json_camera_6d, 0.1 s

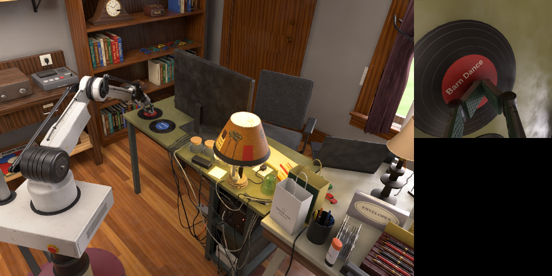R -383 -182 2170, 32 53 78, 64 -74 23, 0. Base. Camera 1096, 5 -83 -56
{"arm": {"position": [-0.383, -0.182, 2.170], "rotation": [-0.700, -0.422, 0.576, 0.636, -0.735, 0.234], "gripper": 0.000}, "base": [0.000, 0.000, 0.000]}

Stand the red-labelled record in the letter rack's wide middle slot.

{"arm": {"position": [-0.425, -0.163, 2.141], "rotation": [-0.699, -0.421, 0.578, 0.638, -0.733, 0.237], "gripper": 0.000}, "base": [0.000, 0.000, 0.000]}
